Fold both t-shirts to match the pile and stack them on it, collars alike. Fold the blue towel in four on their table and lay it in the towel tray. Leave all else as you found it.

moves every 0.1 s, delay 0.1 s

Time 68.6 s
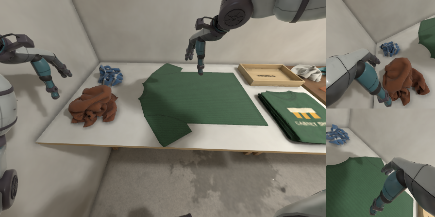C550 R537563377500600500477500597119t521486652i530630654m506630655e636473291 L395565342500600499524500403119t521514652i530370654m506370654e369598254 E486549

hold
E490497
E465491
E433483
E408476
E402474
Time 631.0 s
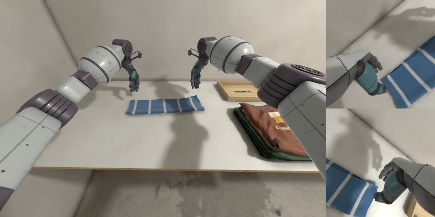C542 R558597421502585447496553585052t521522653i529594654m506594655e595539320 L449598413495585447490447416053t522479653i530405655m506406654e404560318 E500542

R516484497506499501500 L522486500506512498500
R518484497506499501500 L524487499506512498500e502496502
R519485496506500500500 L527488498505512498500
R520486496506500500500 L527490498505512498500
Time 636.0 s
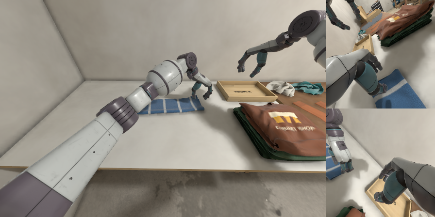C542 R618563400500600500467500595052t521522653i529594654m506594655e655536270 L560607399500600499400500494053t522479653i530405655m506406654e458570322 E500542

L504521500e498498501
L503520500e499501500
L502516500e499501500
L501510500e498500500
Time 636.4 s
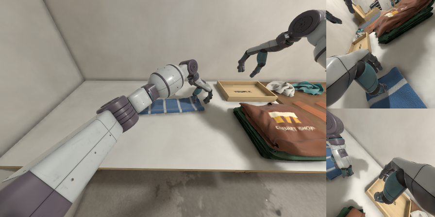C542 R618563400500600500467500595052t521522653i529594654m506594655e655536270 L562615399500600500400500495053t522479653i530405655m506406654e458570322 E500542

Lt500499500e498499500
hold
hold
hold
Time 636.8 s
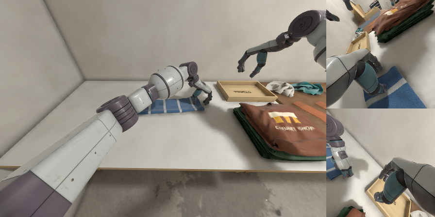C542 R618563400500600500467500595052t521522653i529594654m506594655e655536270 L562616399499600500400499495053t521479653i530405655m506406654e458569323 E500542

Lt500498500i500502500m500502500
L499504500t500495500i500506500m500505500
L498504500
L497504500i500506500m500505500
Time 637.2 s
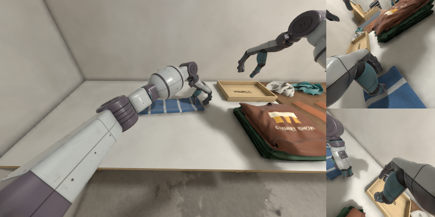C542 R618563400500600500467500595052t521522653i529594654m506594655e655536270 L562616399499600500400499495047t521477653i530410655m506410654e458569323 E500542

L498504500t500496500i500506500m500505500
L498504500t500496500i500506500m500505500
L497504500t500496500i500506500m500505500
L496504501t500496500i500506500m500505500
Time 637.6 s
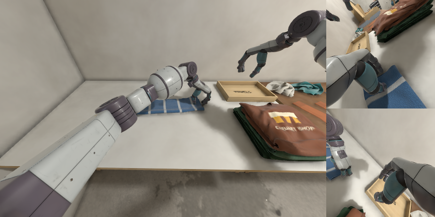C542 R618563400500600500467500595052t521522653i529594654m506594655e655536270 L561616399499600500400499495038t521474653i530416655m506415654e457570323 E500542

L496504501t501496500i500506500m500505500
L497504501t500496500i500506500m500505500
L497504500t500496500i500506500m500505500
L497504500t500496501i500506500m500505500
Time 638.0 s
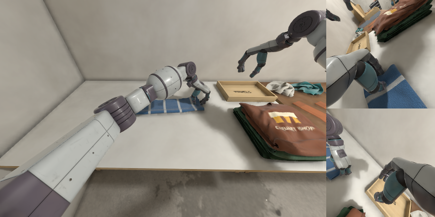C542 R618563400500600500467500595052t521522653i529594654m506594655e655536270 L560616399499600500400499495026t521469653i530424655m506422655e455570323 E500542

L496504500t500496501i500506500m500505500
L497504500t500496500i500507499m500505500
L497505500t500494500i500507500m500505500
L497505500t500494500i500507500m500505500
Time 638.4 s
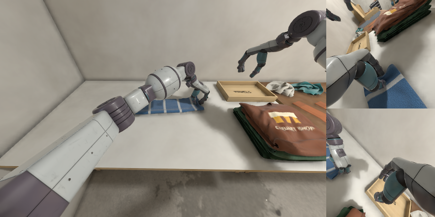C542 R618563400500600500467500595052t521522653i529594654m506594655e655536270 L559616399500600500400500495016t521465653i530431655m506427655e454570323 E500542

L496505500t500494500i500507500m500505500
L496505500t500493500i500504499m500506500
L496505501t500493500m500506500
L496505501t500498499m500506499
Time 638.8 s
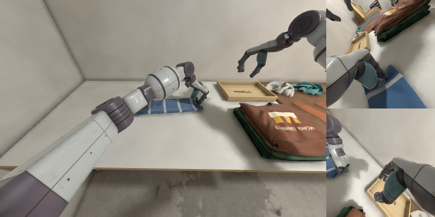C542 R618563400500600500467500595052t521522653i529594654m506594655e655536270 L557616399500600500400500495005t521460654i530437655m506433656e453571323 E500542

Lt500496499i500503499m500503499
L497505501t501483495i499512496m501507497
L497505501t503470490i499519492m501510495
Lt504461484i498525488m501513492
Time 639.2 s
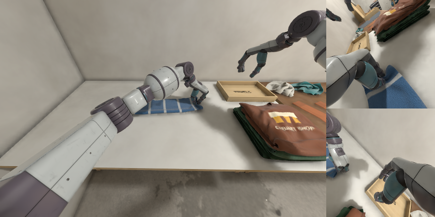C542 R618563400500600500467500595052t521522653i529594654m506594655e655536270 L557616399500600500400500495002t521458654i529438655m506435655e452571323 E500542

Lm501512493
Li500525488
hold
Lt504464485
L499504500
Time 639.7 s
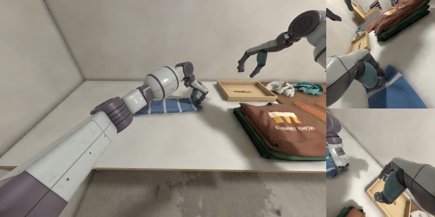C542 R618563400500600500467500595052t521522653i529594654m506594655e655536270 L556616399500600500400500495000t522457653i530437655m506437654e452571323 E500542

L499502500
L498499500499500499500
L495493499m501511495
L493486499500500498500
L491480499500500497500
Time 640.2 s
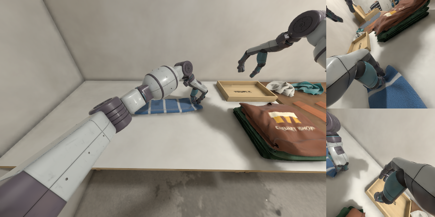C542 R618563400500600500467500595052t521522653i529594654m506594655e655536270 L555613398501600500400501495000t522456653i530437655m506438654e450571323 E500542

L489479499500500497500
L487480500500500497500e483495502
L486481500500500497500
L485482500500500497500
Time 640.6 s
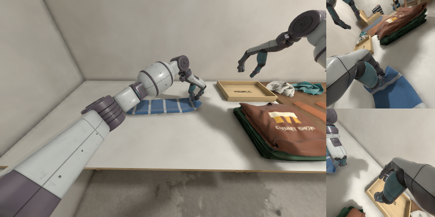C542 R618563400500600500467500595052t521522653i529594654m506594655e655536270 L550605398506600501400506495000t522456653i530437655m506438654e443569323 E500542

L484482499500500497500t504464485
L482483499500500497500
L482485499499500497500
L481486499499500497500
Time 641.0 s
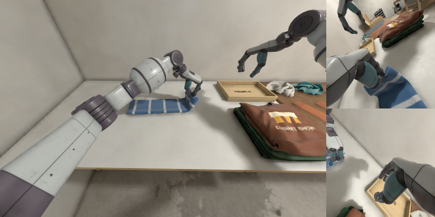C542 R618563400500600500467500595052t521522653i529594654m506594655e655536270 L543597398510599501401510495000t522456653i530436655m506438654e435569323 E500542

L481487499
L481489499500500498500m501511494
L483490500500500498500
L487494500
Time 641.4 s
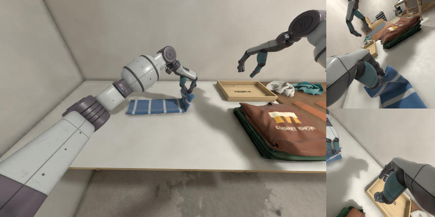C542 R618563400500600500467500595052t521522653i529594654m506594655e655536270 L537593397513599501401513494000t522456653i530436655m507437654e430570322 E500542

L492496500500500499500
L496499500
hold
L500500500
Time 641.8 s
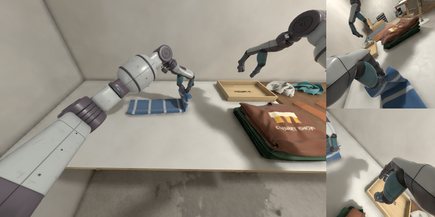C542 R618563400500600500467500595052t521522653i529594654m506594655e655536270 L534592397514599501401514494000t522456653i530436655m507437655e426570321 E500542

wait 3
R499500500 L499499500e498497501
R498500500 L497498500e496497500
R496500499 L494496500500501499500e495499499
R494500498500501500500 L491496499499501498500e493501498
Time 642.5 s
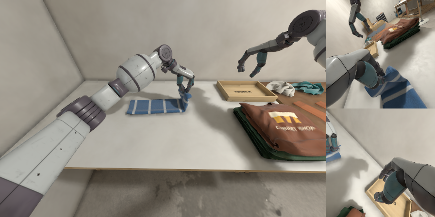C542 R617563400500600500467500595052t521522653i529594654m506594655e655536270 L533591397514599501401514494000t522456653i530436655m507437655e426569321 E500542

R492501498 L488495499499500498500
R490501498 L485493499500500498500
R487501498 L482491499500500497500
R485501497500501500500 L479490499500500496500
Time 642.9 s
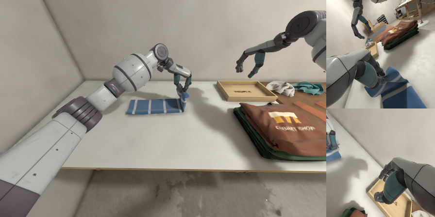C542 R613563399500600500468500595052t521522653i529594654m506594655e655536270 L528589397517599501402517495000t522456653i530436655m507437655e420570320 E500542

R482501497 L476490499500500496500
R480502496500501500500e500496500 L473490499500500496500
R479502496500501500500e499497502 L472492499500500496500
R477502496500502500500e499500501 L472493499500500495500
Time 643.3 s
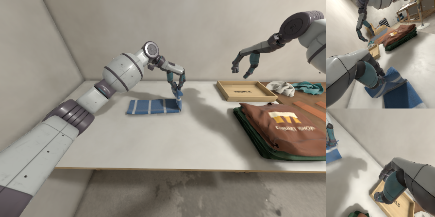C542 R606564397500600500470500595052t521522653i529594654m506594655e655536270 L518584396523597501403523495000t522456653i530436655m507437655e411572317 E500542

R476503496e497502505 L472494499500500495500
R476503496500501500500e498501503 L471495499500500495500
R475503495500501500500e497501505 L470499498500501496500
R474503496500502500500e497499505 L470499498499501496500
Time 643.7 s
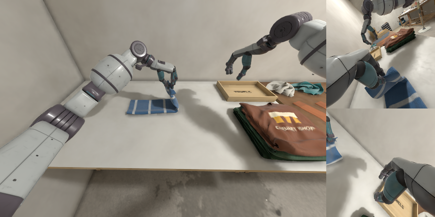C542 R597565396500600500471500596052t521522653i529594654m506594655e654536272 L508582396528596502404528495000t522455653i530436655m507437655e405574314 E500542

R473504496 L471501498500500495500
R473505496500501501500 L471503499500500495500e481508487
R473506496500501501500 L471505499500500495500e481506487
R472506497500501500500 L472506499500500495500
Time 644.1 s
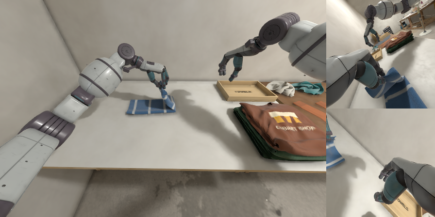C542 R585566394500600500474500596052t521522653i529594654m506594655e652536274 L494582395535594502407535495000t522455653i530436655m507437655e395578307 E500542

R472506497500502500500 L473509498499500495500
R472506497 L473509499500500495500
R473507496500501500500 L474509499500500496500
R473507496500501500500 L475510498500501496500
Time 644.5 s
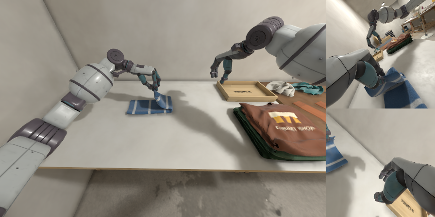C542 R575569393500600500476500597052t521522653i529594654m506594655e650537278 L485585394541591502409541495000t522455653i530436655m507437655e390582303 E500542

R473507496 L476510498500501496500
R472508496500501500500 L476511499500500495500
R472508496 L478511499500500496500
R473508496500501500500e491500512 L479512499500500496500e490506489
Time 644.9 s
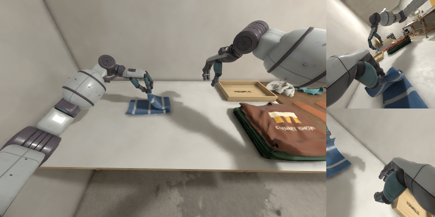C542 R562572391500600500477500597052t521522653i529594654m506594655e646539283 L474590394548588503412548496000t522455653i530436655m507437655e385587297 E500542

R473507495500501500500 L480512499500500496500
R473507494500501500500 L480514498500500496500
R472509494 L481515498500500497500
R473509494500501500500 L481515499500500497500
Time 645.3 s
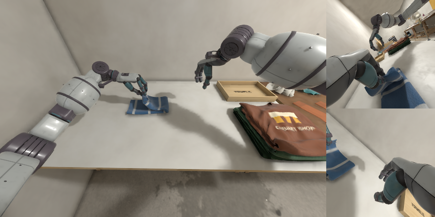C542 R551575389500600500478500598052t521522653i529594654m506594655e642540288 L466595393552585503415552496000t522455653i530436655m507437655e382590293 E500542

R474509494 L482517499500500497500
R474508494500501500500e488501512 L483518499500500496500
R476509494e489500511 L485517499500500497500
R477508495500501500500 L487516499500500497500
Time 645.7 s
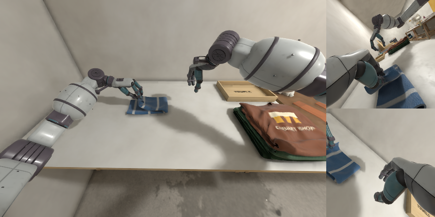C542 R540579387500600500480500598052t521522653i529594654m506594655e637541293 L458602393557582503418557496000t522455653i530436655m507437655e380594289 E500542

R481508495 L489515499
R483505496 L491513500500500498500
R487504496 L493509500500500498500
R490504496 L495508500
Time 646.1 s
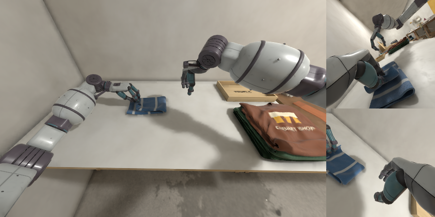C542 R533582385500600500481500598052t521522653i529594654m506594655e634542295 L454607392559581503419559496000t522455653i530436655m507437655e380596287 E500542

R493503498 L497506499
R496502499 L498504499
R499501500500501500500
hold
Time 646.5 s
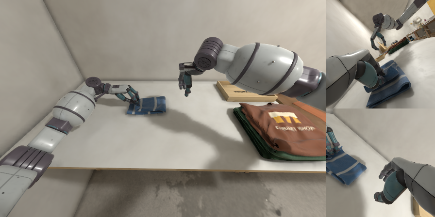C542 R530583384500600500480500598052t521522653i529594654m506594655e633543297 L453609392560580503420560496000t522455653i530436655m507437655e380597286 E500542

R500500500
L500500500500500499500
hold
hold
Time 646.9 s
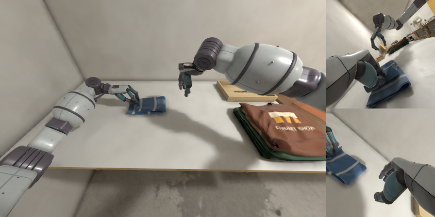C542 R530583384500600500481500598052t521522653i529594654m506594655e632543297 L453609392560580503420560496000t522455653i530436655m507437655e380597286 E500542

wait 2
L497500500
L494501499500500499500
L490502498500500498500
L488503497500500498500e494500496
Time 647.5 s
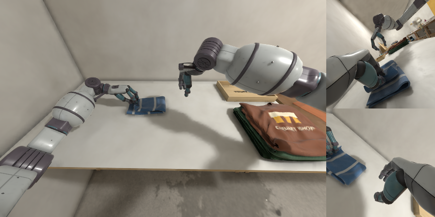C542 R530583384500600500481500598052t521522653i529594654m506594655e632543297 L451610392561579503421561496000t522455653i530436655m507437655e380598285 E500542

L488502497500500498500e494499496
L488502497500500497500e495500496
L490502498e498501497
L492503498
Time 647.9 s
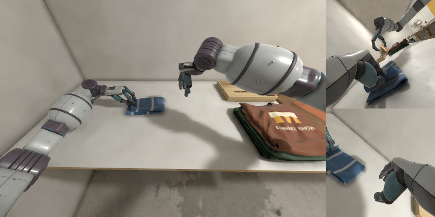C542 R530583384500600500481500598052t521522653i529594654m506594655e632543297 L446610391564577503423564496000t522455653i530436655m507437655e378598284 E500542

L496501499
hold
hold
hold
